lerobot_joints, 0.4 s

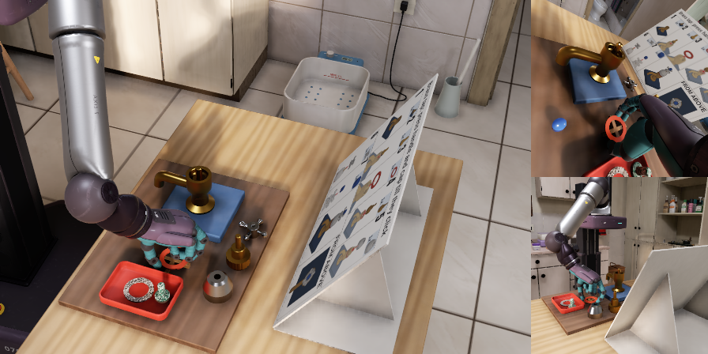R joints 37 88 -30 49 -101 -69 54, 533 -372 28, 1 1 -100, 77 64 2, 45, tips 15 17 124, 24 77 125, 6 77 125, -10 40 62, -21 40 56. Torso joints 863. Camera 860 -1102 946, -17 72 -68, 97 25 2
{"j1.pos": 36.8, "j2.pos": 87.6, "j3.pos": -29.9, "j4.pos": 49.1, "j5.pos": -100.7, "j6.pos": -68.5, "j7.pos": 53.5, "grip.pos": 47, "thumb_x.pos": 15.2, "thumb_y.pos": 17.2, "thumb_z.pos": 124.1, "index_x.pos": 23.5, "index_y.pos": 77.4, "index_z.pos": 125.0, "middle_x.pos": 6.4, "middle_y.pos": 76.8, "middle_z.pos": 125.0, "ring_x.pos": -9.8, "ring_y.pos": 40.4, "ring_z.pos": 62.3, "little_x.pos": -21.0, "little_y.pos": 40.0, "little_z.pos": 56.2, "t1.pos": 862.7}

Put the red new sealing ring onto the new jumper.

{"j1.pos": 36.5, "j2.pos": 86.9, "j3.pos": -30.1, "j4.pos": 49.9, "j5.pos": -100.8, "j6.pos": -68.5, "j7.pos": 53.5, "grip.pos": 31, "thumb_x.pos": 15.2, "thumb_y.pos": 24.2, "thumb_z.pos": 123.1, "index_x.pos": 23.0, "index_y.pos": 72.5, "index_z.pos": 124.4, "middle_x.pos": 6.4, "middle_y.pos": 73.5, "middle_z.pos": 124.2, "ring_x.pos": -9.8, "ring_y.pos": 40.4, "ring_z.pos": 59.4, "little_x.pos": -21.0, "little_y.pos": 39.9, "little_z.pos": 53.9, "t1.pos": 862.8}
